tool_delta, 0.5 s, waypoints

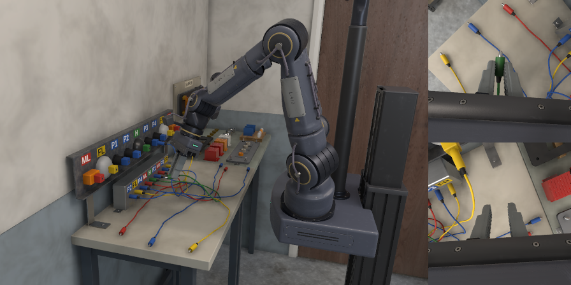R -47 383 1517, -34 91 22, 56 1 83, 24. L -108 398 1023, -36 91 -19, -46 0 89, 12. Base. Camera 571, 1 28 96, 100 -3 0

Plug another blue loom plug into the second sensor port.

R424560513474500555500 L487606467475500557488 B500500500
